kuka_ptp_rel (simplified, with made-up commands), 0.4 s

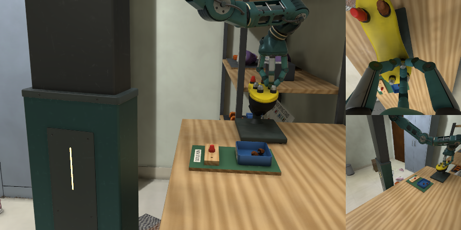R joints 56 49 46 38 -108 72, 428 -398 1007, 3 -4 -100, -51 -86 2, 13, tips 0 -16 153, 12 7 152, -13 7 153. Torso joints 814. Base. Camera -832 -432 1207, 93 28 -25, 29 -96 1

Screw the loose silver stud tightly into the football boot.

PTP_REL {A1 -0.62, A2 -12.75, A3 24.02, A4 -4.21, A5 21.02, A6 43.87}
GRIP(0.0)
SET_thumb({thumb_x 0.0, thumb_y 5.9, thumb_z -3.2})
SET_index({index_x -5.9, index_y -3.1, index_z -3.3})
SET_middle({middle_x 5.2, middle_y -3.1, middle_z -3.6})
